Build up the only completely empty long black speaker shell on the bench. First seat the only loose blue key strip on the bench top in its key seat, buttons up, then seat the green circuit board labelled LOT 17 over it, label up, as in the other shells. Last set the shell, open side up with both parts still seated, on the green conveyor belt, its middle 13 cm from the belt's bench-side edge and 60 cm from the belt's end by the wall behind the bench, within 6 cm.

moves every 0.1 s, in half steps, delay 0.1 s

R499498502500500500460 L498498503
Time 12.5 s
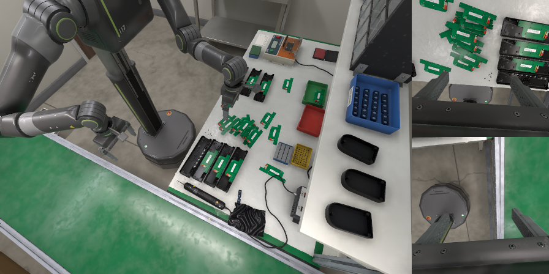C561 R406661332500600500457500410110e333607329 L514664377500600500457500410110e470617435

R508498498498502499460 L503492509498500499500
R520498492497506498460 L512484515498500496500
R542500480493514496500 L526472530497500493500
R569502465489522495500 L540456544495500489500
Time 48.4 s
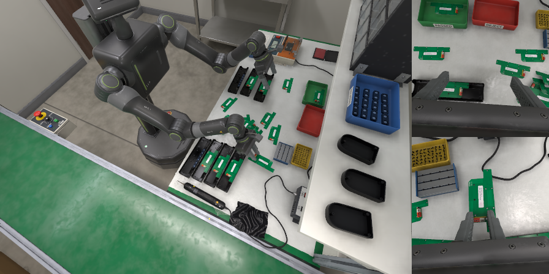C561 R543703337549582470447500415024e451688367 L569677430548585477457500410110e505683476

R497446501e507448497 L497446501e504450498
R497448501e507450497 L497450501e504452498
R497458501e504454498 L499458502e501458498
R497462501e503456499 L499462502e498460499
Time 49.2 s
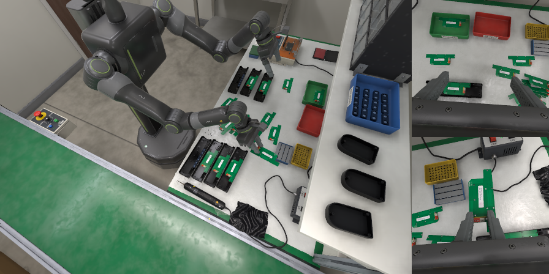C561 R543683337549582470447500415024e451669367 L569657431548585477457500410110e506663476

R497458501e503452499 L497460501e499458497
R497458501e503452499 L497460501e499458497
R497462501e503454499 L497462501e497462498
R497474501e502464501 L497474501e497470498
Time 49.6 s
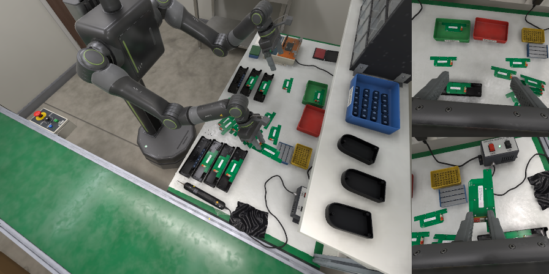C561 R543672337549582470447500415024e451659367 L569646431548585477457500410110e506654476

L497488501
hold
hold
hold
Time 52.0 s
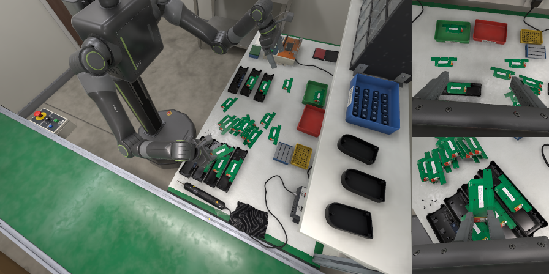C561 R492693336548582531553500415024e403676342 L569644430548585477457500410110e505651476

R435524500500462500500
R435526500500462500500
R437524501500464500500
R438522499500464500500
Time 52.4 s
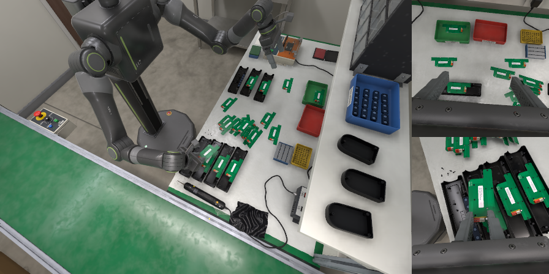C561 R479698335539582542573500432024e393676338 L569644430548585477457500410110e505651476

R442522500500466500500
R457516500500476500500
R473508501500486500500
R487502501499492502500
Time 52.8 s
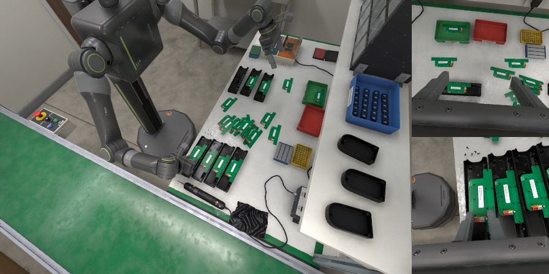C561 R467703335528582551588500452024e386675336 L569644430548585477457500410110e505651476

hold
R499498502500500500500
hold
hold
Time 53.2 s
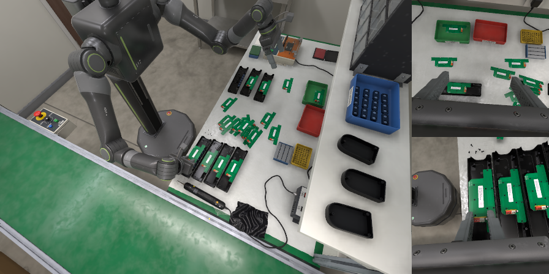C561 R466704335526582551589500454024e386675336 L569644430548585477457500410110e505651476

R501508503496500502500
R503516507495500504500
R503520507495500504500
R502520504
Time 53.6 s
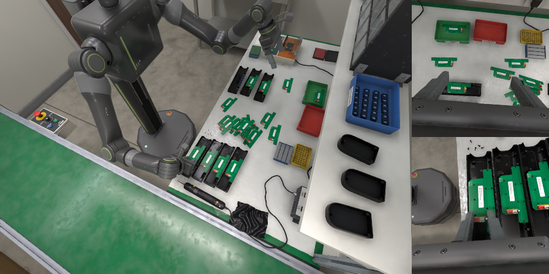C561 R466706335525583549589501454024e387676337 L569644430548585477457500410110e505651476

R502514501
R503506499
R503502502
R502502504
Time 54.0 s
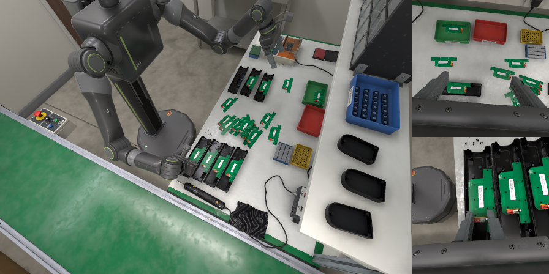C561 R467709335524584549589501454024e388677339 L569644430548585477457500410110e505651476

R501502503501500498500
R499502502
R499504502503500499500
R499504502504500498500
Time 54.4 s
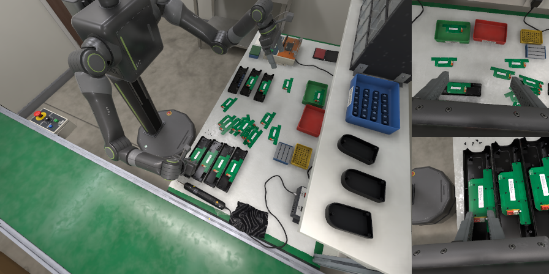C561 R468710335525584549589501454024e388677339 L569644430548585477457500410110e505651476

hold
hold
R498500503
hold
hold
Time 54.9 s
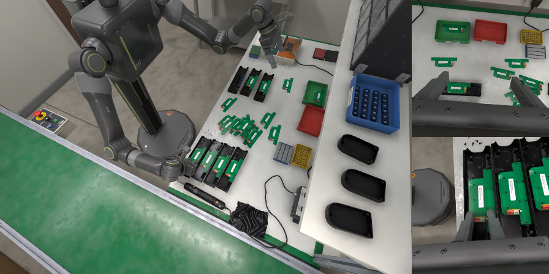C561 R468711335526582551589501454024e388677339 L569644430548585477457500410110e505651476

R499500502502500501510
R499500502502500501507
hold
R499500502
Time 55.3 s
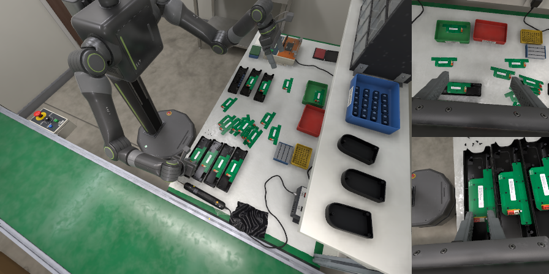C561 R467711335526582551589501454031e388677339 L569644430548585477457500410110e505651476

hold
hold
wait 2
R497482508
R496466517496502502487
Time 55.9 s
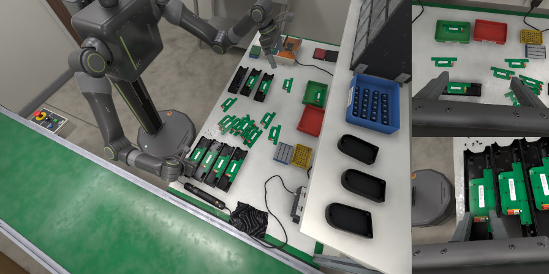C561 R468711335526582551589501454031e388677339 L569644430548585477457500410110e505651476

R493470536491502503500
R489484555488502504500
R491490549491502503500 L498498503
R493494532
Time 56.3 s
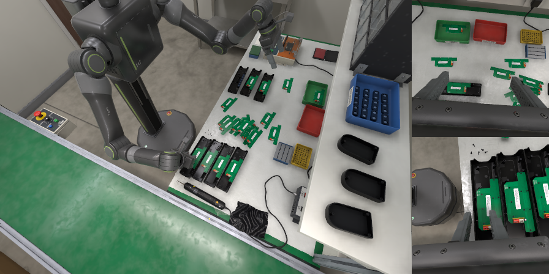C561 R466706342525585546588500453030e387680342 L569644430548585477457500410110e505651476

R497496515499500502500
hold
hold
hold
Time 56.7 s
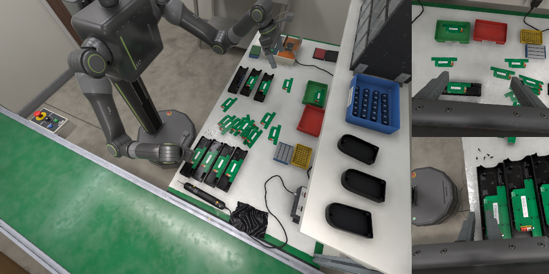C561 R466705347524587544588500452018e387681345 L569644430548585477457500410110e505651476

hold
hold
R499508502
R499518502498498499500
R498522503
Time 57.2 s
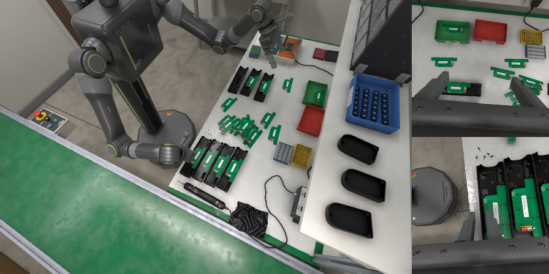C561 R466706347524587544588500452018e387682345 L569644430548585477457500410110e505651476

R498520503
R499514502
R500508500
hold
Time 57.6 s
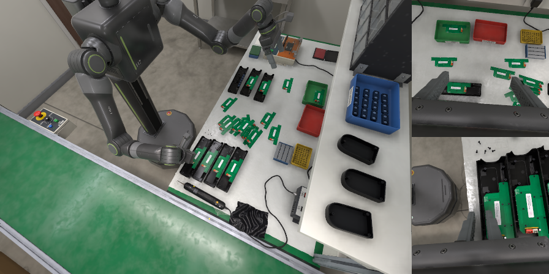C561 R465711347523587544588500453018e386683347 L569644430548585477457500410110e505651476

hold
R498498503500500500482
hold
R499498502
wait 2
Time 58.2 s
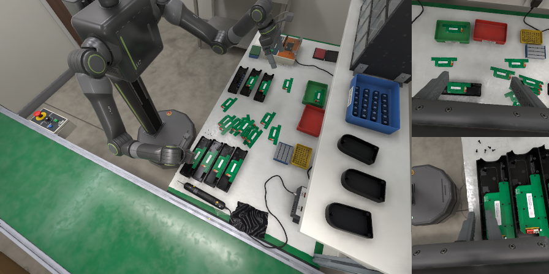C561 R465711347523587544588500453013e386683347 L569644430548585477457500410110e505651476

hold
hold
hold
R499478502
R500456500
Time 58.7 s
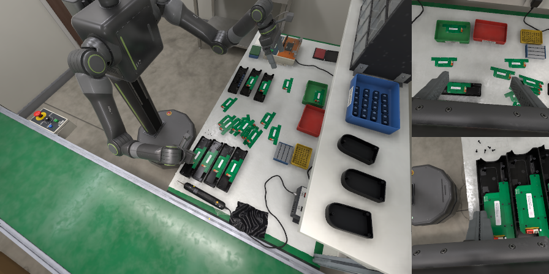C561 R466711347523587544588500453000e386683347 L569644430548585477457500410110e505651476

R499440487500506500500
R496438471500512500500
R495458443500522500500
R491484420501532498500
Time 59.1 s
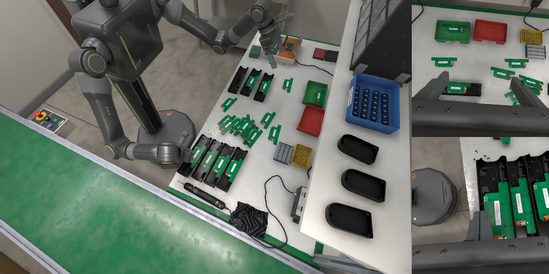C561 R465700343525587543586500449000e386678340 L569644430548585477457500410110e505651476

R490498407501538498500
R492500405500538500500
R493498406498536499500
R492498408498536499500
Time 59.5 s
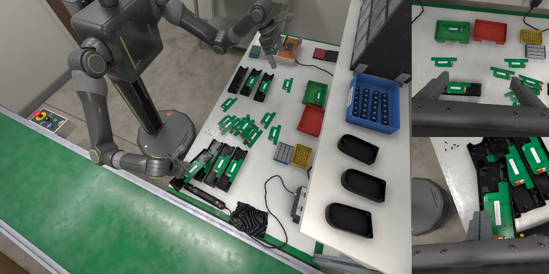C561 R464698324536587535570500428000e378669330 L569644430548585477457500410110e505651476

R490498407500538500500
R489498406500538500500
R490498407497536501500
R490498407497536501500
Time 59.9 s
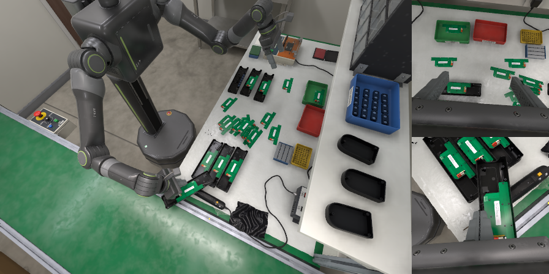C561 R462698302544586524547501412000e373662324 L569644430548585477457500410110e505651476

R490498407498538499500
R489498408498538499500
R489498406499538502500
R489498406499536502500
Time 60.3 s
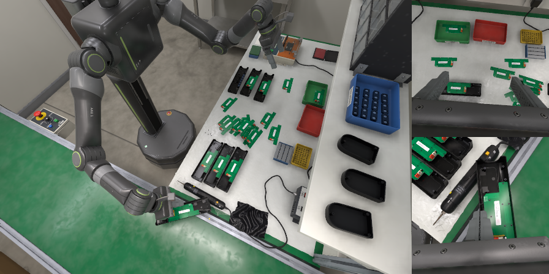C561 R460698281549587510520500402000e374657320 L569644430548585477457500410110e505651476

R488496407498536499500
R488500410498536499500
R490518426497530501500
R494536445499524502500
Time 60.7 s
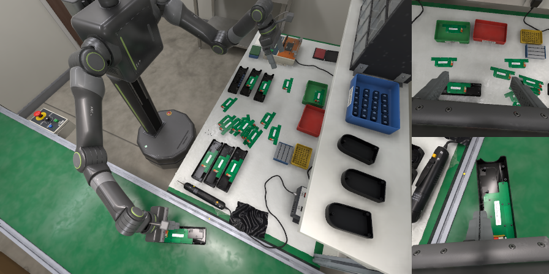C561 R458699260550587497493500400000e380652316 L569644430548585477457500410110e505651476

R496548473
R498548496
R498530506498500499500
R499506504
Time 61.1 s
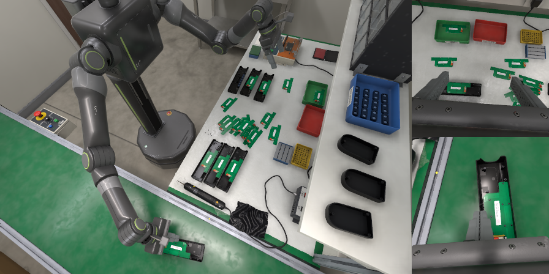C561 R457709252549587492482500402000e388652317 L569644430548585477457500410110e505651476

hold
hold
hold
hold
R498496506
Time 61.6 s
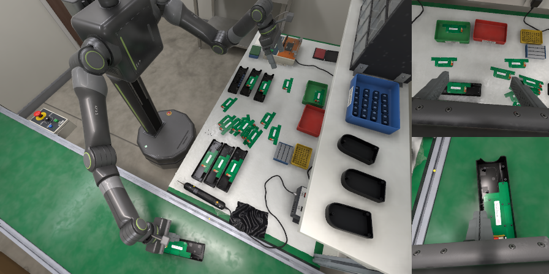C561 R457710252549587491482500402000e388653317 L569644430548585477457500410110e505651476

hold
hold
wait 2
R499498504
R499500504
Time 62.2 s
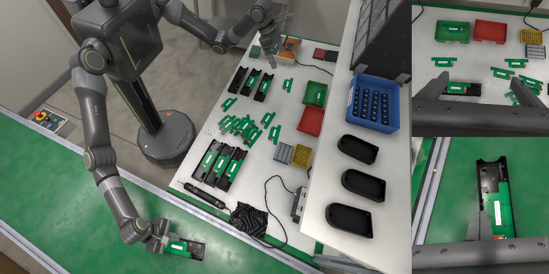C561 R457710252549587491482500402000e388653317 L569644430548585477457500410110e505651476

R499504504
R499508502
R498508503
R498506503
